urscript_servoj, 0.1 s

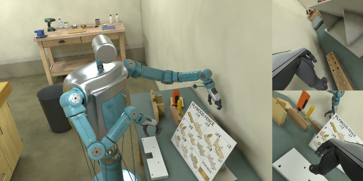R joints 35 9 -59 121 18 -87 23, 355 66 118, 3 4 -100, 66 75 5, 40, tips 15 19 124, 21 74 125, 4 75 126. L joints 55 47 -25 71 58 -76 -30, 593 449 178, 0 20 -98, -88 46 9, 37, tips 16 -9 119, 16 -78 110, 6 -44 74. Torso joints 331. Base. Camera 1044 -877 1055, -56 68 -47, 79 60 -8
servoj([0.6122, 0.1599, -1.0337, 2.1092, 0.3219, -1.5215, 0.4036]) # right
rq_move(148) # right
set_thumb([0.015, 0.019, 0.124]) # right
set_index([0.021, 0.074, 0.125]) # right
set_middle([0.004, 0.075, 0.126]) # right
servoj([0.9671, 0.8268, -0.4294, 1.2359, 1.0178, -1.3260, -0.5153]) # left
rq_move(157) # left
set_thumb([0.016, -0.009, 0.119]) # left
set_index([0.016, -0.078, 0.110]) # left
set_middle([0.006, -0.044, 0.074]) # left
set_torso([0.331])
set_base([0.000, 0.000, 0.0000])

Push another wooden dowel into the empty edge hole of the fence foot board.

rq_move(147) # right
set_middle([0.004, 0.075, 0.125]) # right
servoj([0.9589, 0.7770, -0.4444, 1.2164, 0.9531, -1.2634, -0.4462]) # left
rq_move(182) # left
set_thumb([0.017, -0.019, 0.107]) # left
set_index([0.017, -0.075, 0.108]) # left
set_middle([0.007, -0.044, 0.075]) # left
